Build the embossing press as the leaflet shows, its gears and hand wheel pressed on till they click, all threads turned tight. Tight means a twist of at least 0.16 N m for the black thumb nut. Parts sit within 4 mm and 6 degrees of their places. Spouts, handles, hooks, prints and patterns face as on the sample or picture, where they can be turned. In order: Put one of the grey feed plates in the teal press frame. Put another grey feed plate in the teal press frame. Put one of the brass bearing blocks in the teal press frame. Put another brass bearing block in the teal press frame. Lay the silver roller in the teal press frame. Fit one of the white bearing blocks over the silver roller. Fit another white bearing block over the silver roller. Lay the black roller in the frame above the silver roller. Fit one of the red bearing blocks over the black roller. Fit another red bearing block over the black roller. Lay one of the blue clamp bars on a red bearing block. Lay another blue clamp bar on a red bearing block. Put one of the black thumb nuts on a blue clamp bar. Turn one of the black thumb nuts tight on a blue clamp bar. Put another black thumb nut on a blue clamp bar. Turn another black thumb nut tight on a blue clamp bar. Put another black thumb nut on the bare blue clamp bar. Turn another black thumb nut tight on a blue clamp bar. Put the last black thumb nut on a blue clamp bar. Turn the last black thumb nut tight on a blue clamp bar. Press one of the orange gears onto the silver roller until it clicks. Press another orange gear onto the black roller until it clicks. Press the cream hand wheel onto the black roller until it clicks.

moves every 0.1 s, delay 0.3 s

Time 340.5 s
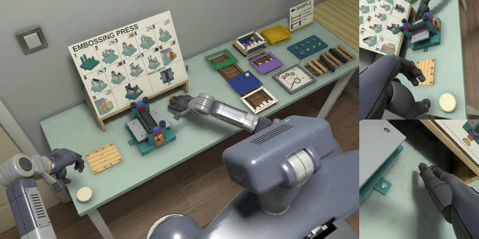C554 R506779460500600500449500586030t555604574i527644597m504654601r483645597l460622585e594740411 L415728367500600500451500413033t515477624i524429626m506429626r490460566l478461559e427699278

R509499486
R509500485
R509500485
R509500486
R508500489
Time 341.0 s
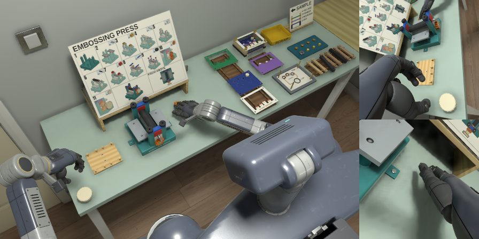C554 R511779452500600500449500586030t555604574i527644597m504654601r483645597l460622585e599743407 L415728367500600500451500413033t515477624i524429626m506429626r490460566l478461559e427699278

R506500492
Rm500499502
hold
R501500499m501499501
Rm501496504
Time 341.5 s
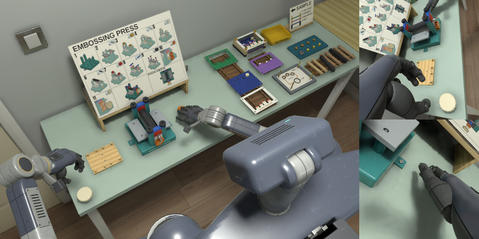C554 R514779445500600500449500586030t555604574i527644597m504654601r483645597l460622585e603746403 L415728367500600500451500413033t515477624i524429626m506429626r490460566l478461559e427699278

Rm500497503
Rm500499501
R501500500m500499501
R501498500
R501496501e501495505
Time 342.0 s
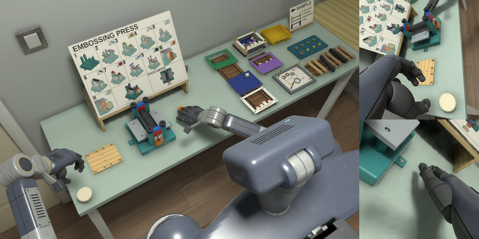C554 R515779445500600500449500586030t555604574i527644597m505653602r483645597l460622585e603746403 L415728367500600500451500413033t515477624i524429626m506429626r490460566l478461559e427699278

R500491503500497500500
R499486506500495500500m500500499
R497481511500492500500m500501499
R495478516500489500500
R495478518500488500500
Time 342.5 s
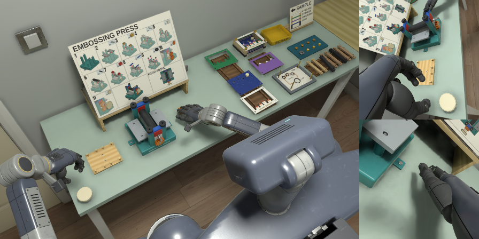C554 R514776446500600500446500584029t555604574i527644597m505652603r483645597l460622585e603745405 L415728367500600500451500413033t515477624i524429626m506429626r490460566l478461559e427699278

R496480517500488501500
R497485512500491501500
R498490507500495500500
hold
hold
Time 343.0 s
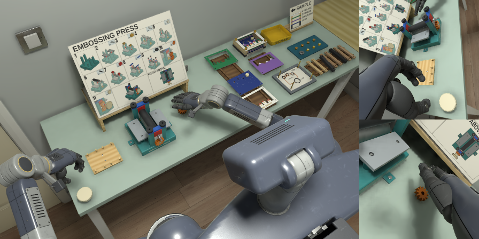C554 R512766455500600500430500572030t555604574i527644597m505653602r483645597l460622585e602736412 L415728367500600500451500413033t515477624i524429626m506429626r490460566l478461559e427699278

R502500500500500501500
hold
hold
hold
Rt511492505i499495506m500498503r500499502
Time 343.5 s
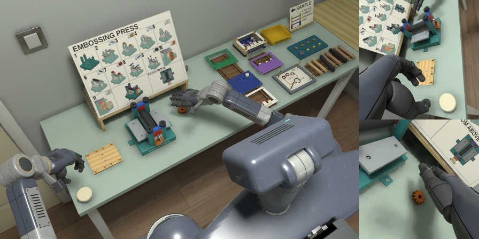C554 R511764456500600500428500569030t555604574i527644597m505653602r483645597l460622585e602734414 L415728367500600500451500413033t515477624i524429626m506429626r490460566l478461559e427699277

Rt523468521i499487513m500487511r500481514l501492507
Rt514438538i498473522m501473519r503429520l506459519
Rt478416544i498473519m501461518r507403485l515425501
Rt441416529m501471511r507425451l517431468
Rt451446511i499487506m501481504l505462459
Rt469472498l505491475
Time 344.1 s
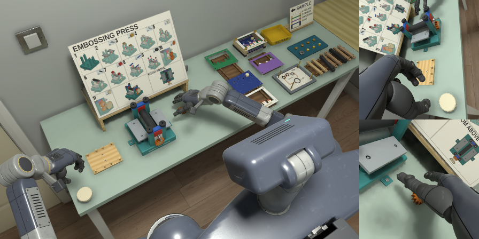C554 R511764456500600500428500569054t576559604i525624615m505632618r484593620l466594602e602735414 L415728367500600500451500413033t515477624i524429626m506429626r490460566l478461559e427699278

Rt488490497r500500494l503500492
Rt493504500i500491502m500495500l502501496
R500499501500498500500t497515501i500484502m500488500
R498499503500496500500t499515501i500486501m500488500
R496498506501492500500t500511500i500490500m500488500
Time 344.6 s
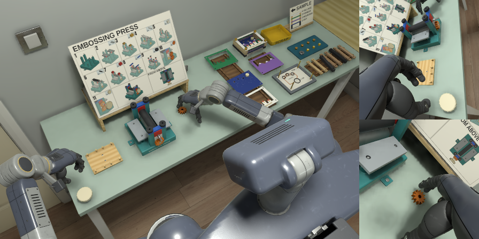C554 R511764456500600500428500569096t517489623i524606624m506606625r490540567l478538562e602735414 L415728367500600500451500413033t515477624i524429626m506429626r490460566l478461559e427699278

R495497510501489501500t500511500i500491500m500488500e498490507
R493497513501485501500t500506500i500490500m500488500
R491497515501482501500t500505500i500497500m500495500
R491498516501481502500t500503500i500497500m500495500
R492499516501482502500t500509499i500497499m500496499r500500499l500500499
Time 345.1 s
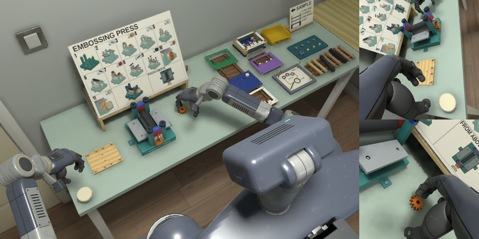C554 R509763460500600500419499559061t515510625i524585626m506586625r490540566l479539560e601732416 L415728367500600500451500413033t515477624i524429626m506429626r490460566l478461559e427699278

R493503512501485501500t500501500i500498500m500498500r499500500l500499500
R495506509501489501500t500508499i500495499m500495499r500500499l500500499
R498509505500494501500t500497500i500501500m500500501r500500501l501500500
R500509502500497500500i500501500m500501500
R501507500
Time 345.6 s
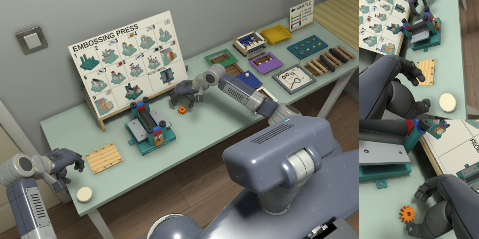C554 R504764468498600501405497530049t515516624i524580625m506580625r490540566l478539559e595727420 L415728367500600500451500413033t515477624i524429626m506429626r490460566l478461559e427699277

R501505500
hold
hold
hold
R501502499500500501500
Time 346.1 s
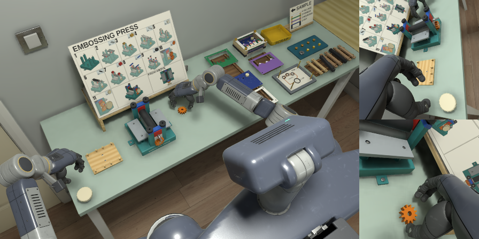C554 R503768469497600501403497526051t515514624i524580625m506580625r490540566l479539559e593728419 L415728367500600500451500413033t515477624i524429626m506429626r490460566l478461559e427699277

R501506499
R501511499
R500513499
R500510499
R501506500
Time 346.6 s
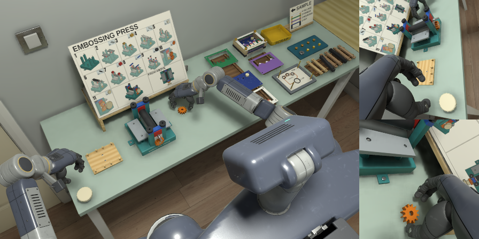C554 R503770469496600501403496526051t515514624i524580625m506580625r490540566l479539559e593729419 L415728367500600500451500413033t515477624i524429626m506429626r490460566l478461559e427699277

R502503500
hold
hold
Rt500505500i500496500m500496500
Ri500495500m500495500
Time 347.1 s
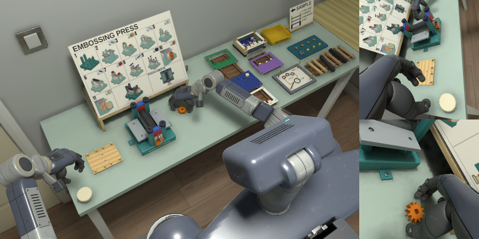C554 R503775469497600501403496526051t515514624i524580625m506580625r490540566l479539559e592731418 L415728367500600500451500413033t515477624i524429626m506429626r490460566l478461559e427699277

Rt500505500i500495500m500495500
Rt500504500i500495500m500495500
Rt500504500i500495500m500495500
Rt500504500i500495500m500495500
Rt500504500i500495500m500495500
Rt500501500i500499500m500499500
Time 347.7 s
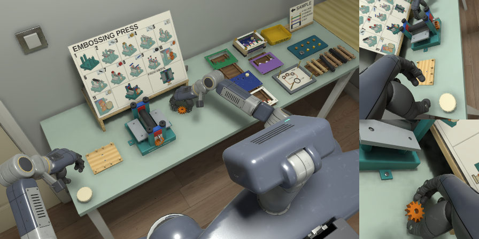C554 R503775469497600501403496526038t515520624i524573625m506573625r490540566l479539559e592731418 L415728367500600500451500413033t515477624i524429626m506429626r490460566l478461559e427699277

Rt500509498i499497499m500497499r500500498
Rt501517496i499493498m500494497r500500497l500500498
Rt502522494i499490497m500490496r500500497
Rr500500497l501500497
Ri499490498m500489497r500500497
Rr500500497l501501498
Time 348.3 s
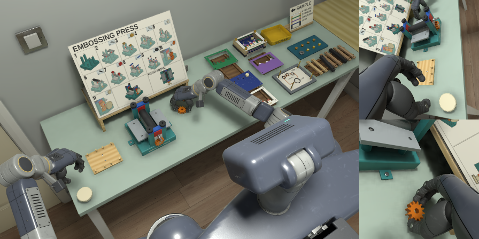C554 R503774469497600501403496526031t515523624i524569625m506570625r490540564l479539558e592731418 L415728367500600500451500413033t515477624i524429626m506429626r490460566l478461559e427699277

Rr500500497l500500498
hold
R501498499t501520495m499488496r500501497l500500498
R501495499
R501488497502499500500e503494504
R501480494504497499500r500501498l500501499
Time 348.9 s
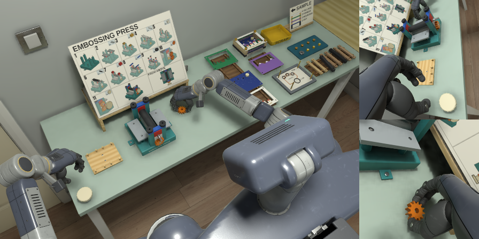C554 R503774469497600501403496526030t516524624i524567625m506570625r490540560l479539554e592731418 L415728367500600500451500413033t515477624i524429626m506429626r490460566l478461559e427699277

R500471487509495498500
R500462480514493497500
R500456472519490497500t500519495r499501499l500501499
R500453467523488497500e515486505
R500453464525487497500e514484506
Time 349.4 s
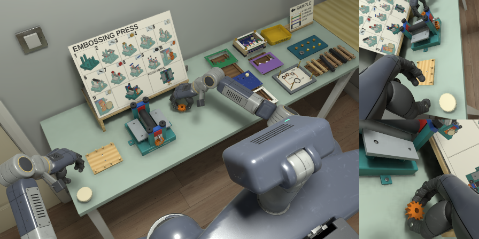C554 R503766467498600508402496521029t516524624i524567625m505570625r490541557l478541552e595728419 L415728367500600500451500413033t515477624i524429626m506429626r490460566l478461559e427699277

R500455462526486498500e511485505
R497463458527486500500
R494471456527486502500
R489484453526486503500
R486497452526486504500
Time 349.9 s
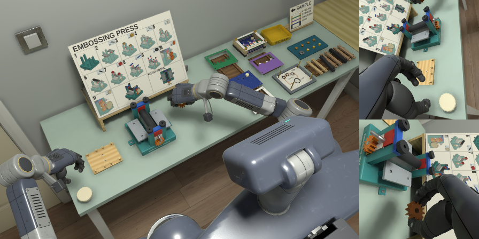C554 R502741450496587550400497497029t515524624i524567625m505570625r490542556l478542551e603721421 L415728367500600500451500413033t515477624i524429626m506429626r490460566l478461559e427699278

R486511452526486506500
R488522455525487508500e505538476
R492531461524488509500
R495536467523488509500e525550449
R495535473520489509500e525542447
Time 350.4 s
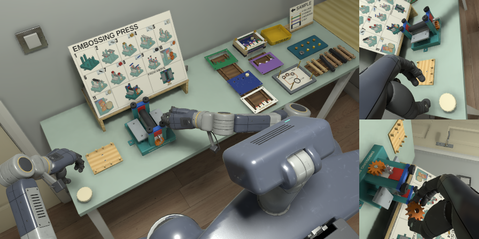C554 R495734426474551582405499470029t515524624i524567625m505570625r490542556l478542551e603728418 L415728367500600500451500413033t515477624i524429626m506429626r490460566l478461559e427699278

R494531480517490509500e519530452
R493526487513491507500e512522459
R493519495510494504500
R494511501506497502500
R496505504
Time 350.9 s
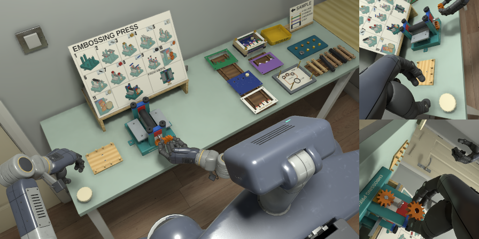C554 R490750409451510586413499450029t515524624i524567625m505570625r490542556l478542551e613751393 L415728367500600500451500413033t515477624i524429626m506429626r490460566l478461559e427699278

R499501505
hold
hold
hold
hold
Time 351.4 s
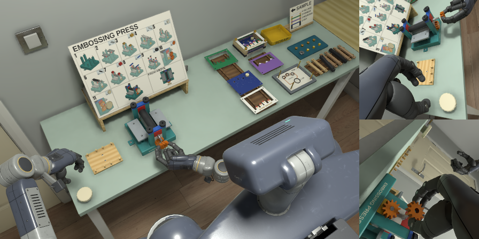C554 R486756409445500584416500445029t515524624i524567625m505570625r490542556l478542551e613756383 L415728367500600500451500413033t515477624i524429626m506429626r490460566l478461559e427699278

R501499501502499499500
R501500503503499496500
R500500506504500495500
R498499508504500496500
R496500509
R496500508
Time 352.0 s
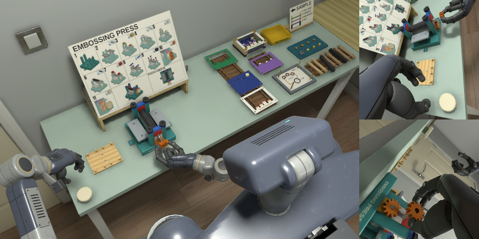C554 R486756410445500583417504445029t515524624i524567625m505570625r490542556l478542551e613754386 L415728367500600500451500413033t515477624i524429626m506429626r490460566l478461559e427699278

R497499507
R497499506
R497499505
R498499506
R499499504
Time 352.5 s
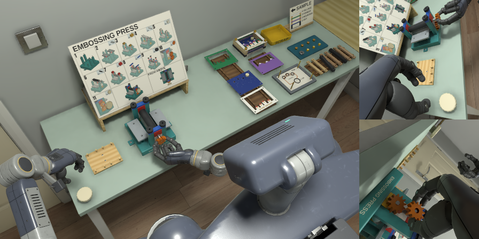C554 R484756415445499583417509445029t515524624i524567625m505570625r490542556l478542551e611752392 L415728367500600500451500413033t515477624i524429626m506429626r490460566l478461559e427699278

R500499503
hold
Rt500519495i497491497m501488495r500501500
hold
hold
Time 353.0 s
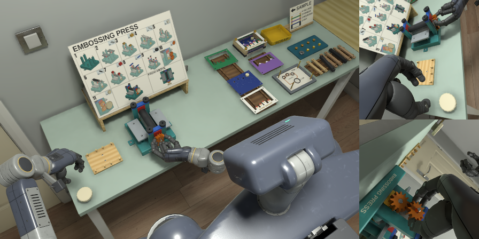C554 R482756417445499583417509445029t515524624i525567625m505570625r490542556l478542551e609752393 L415728367500600500451500413033t515477624i524429626m506429626r490460566l478461559e427699278

hold
R500499502t501525492i499490497m500487495
R499499504t501528491i498489497m500486495
R497499506t501530490i498488497m500484494
R496499508t501528491m500485494
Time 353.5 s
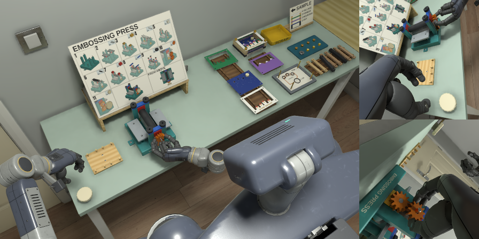C554 R482756417445499583417509445029t515523624i523566625m506569625r490543556l478542551e609752393 L415728367500600500451500413033t515477624i524429626m506429626r490460566l478461559e427699278

R497499509t501531489i498486496m500483493
R497499510t502536486i498485495m499482492
Rt503539484i498483494m499480492
Rt504539484m499481493
hold
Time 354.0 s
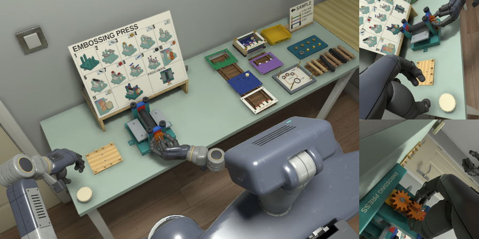C554 R481756419444499583417509444028t515524624i523566625m507569624r490543556l478542551e608752394 L415728366500600500451500413033t515477624i524429626m506429626r490460566l478461559e427699278

hold
R497500510501501499500
R496501512501502499500
R495501515501503499500
R494501518501504499500
R494501520
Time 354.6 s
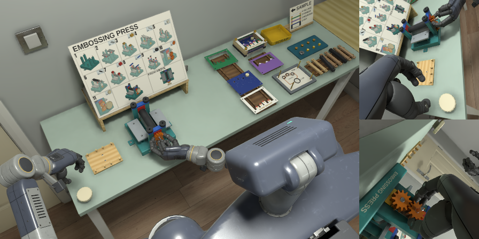C554 R481756419445499583417509445027t516525624i524565624m507569624r490543556l478542551e607751395 L415728366500600500451500413033t515477624i524429626m506429626r490460566l478461559e427699278

R494502522501503499500
hold
hold
hold
R496501518
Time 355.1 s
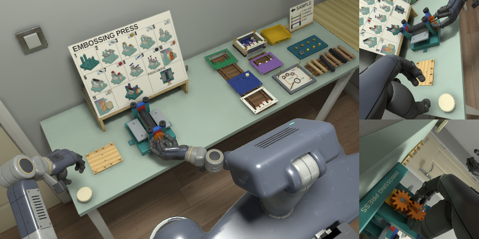C554 R480756419447499585415510448027t516524624i524564624m507568624r490543556l478542551e605752395 L416727366500600500451500413033t515477624i524429626m506429626r490460566l478461559e427699278

R498501514500500500500
R502500507500498500500
R505500501500497500500
R505499496500498501500
R506499493500499501500
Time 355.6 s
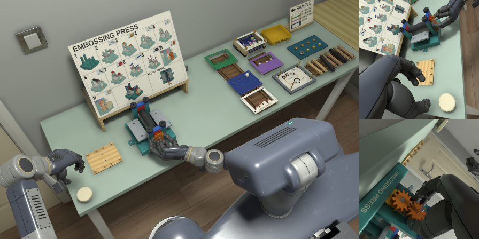C554 R480756419447500585416510447027t516524624i524564624m507568624r490543556l478542551e606752395 L415728366500600500451500413033t515477624i524429626m506429626r490460566l478461559e427699278

R505499492
R504499494
Ri497482494m499480492
hold
hold
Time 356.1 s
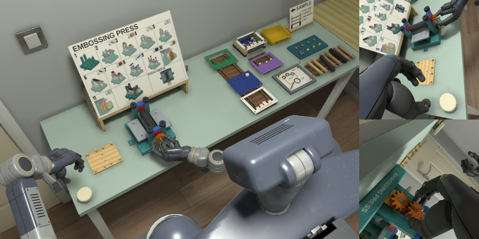C554 R482756418445499584417510445027t516525624i524566625m507569625r490543556l478542551e609752393 L415728367500600500451500413033t515477624i524429626m506429626r490460566l478461559e427699278

R500499500t501520494i498491497m499489496 L502505499t500509501i500491500m500492500
R498499504t500499500i500500499m500499500 L501515500t500517501i500483500m500483500
R499499504t500499500i500501500m500501500 L500530502t500516500i500485500
Rt500498500i500502500m501503500 L498543503e503521502
R502500499t499498500i500504500m500504500 L498551503e505524501
R503499497t499492500i500508500m500508500r500499502l500499501 L498553502e506526502
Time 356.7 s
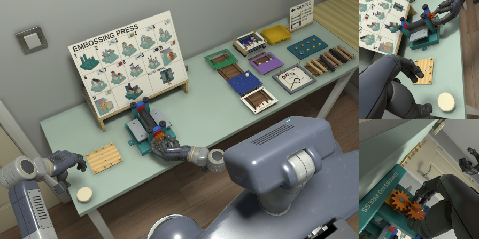C554 R481756418445499583417509445031t517523624i525567625m506570625r490543556l478542551e609752393 L415733367500600500451500413057t515489625i524417626m506417626r490460566l478461559e427701277

R505496493t499491500i499511500m500509500r500500504l500500503 L500546502e506524503
R507492490t499495500i499507501m500504500r500499503l500499503 L501536501e505518503
R510484490t499499500m500499500r500498506l501498505 L501523500
R513477492t500501500r500498505l501498504 L501511500
R519473500i500499500r500499505l500500503 L501504500
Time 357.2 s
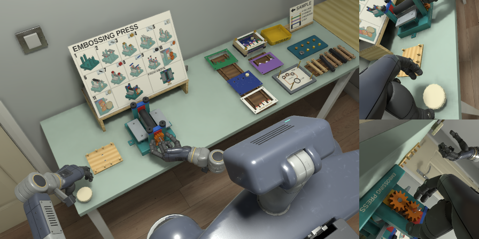C554 R482755416445499583417509445049t516515624i524577625m507580625r490542559l478541553e609752393 L413760368501600500451500413067t515495624i524412626m506412626r490460566l478461559e430714278

R526473509t500501500r500500502l500500502
R535481519r500500502
R544489527l501500501
R549495531l501500501
R551498532
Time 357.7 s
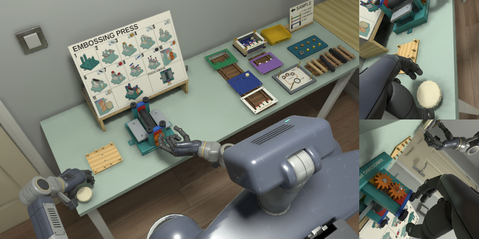C554 R492742417444499583417510445048t515515624i524578626m507578625r490540565l478539558e617742401 L413765369500600500451500413067t515495624i524412626m506412626r490460566l478461559e431717279

R551500533
R550500533
R544500528
R535501522
R524500515
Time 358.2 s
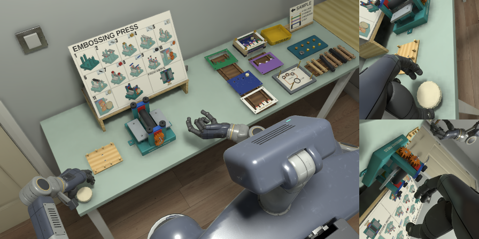C554 R519741434445499583417509445047t515515624i524578626m507578625r490540566l479539559e641735385 L413765369500600500451500413067t515495624i524412626m506412626r490460566l478461559e431717279

R514500509
R507500504
hold
hold
hold
